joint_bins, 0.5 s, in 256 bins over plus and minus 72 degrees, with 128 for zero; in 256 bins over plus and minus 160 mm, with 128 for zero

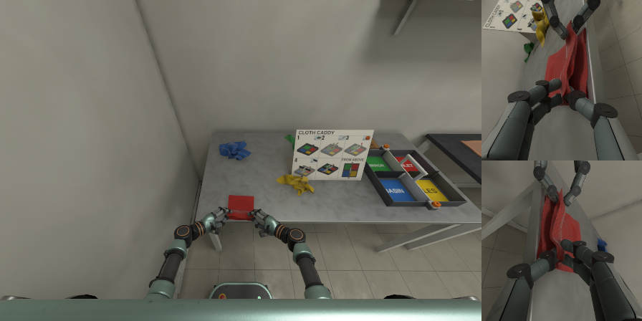R joints -11 -2 76 81 -45 -80, 452 -55 831, 60 71 -37, 53 0 85, 0, tips 0 -7 146, 12 6 148, -12 5 147. L joints -9 -1 74 82 -46 -80, 463 63 832, 59 -72 -37, -53 0 -85, 0, tips 0 9 147, 12 -8 148, -12 -4 147. Torso joints 851. Base. Head 0 49. Camera 131 0 1610, 66 0 -75, 0 -100 0

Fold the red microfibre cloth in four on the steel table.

128 128 128 128 128 128 0 128 128 128 128 128 128 128 128 128 127 128 128 128 128 128 0 128 128 128 128 128 128 128 128 128 128 128 128 128 128 128
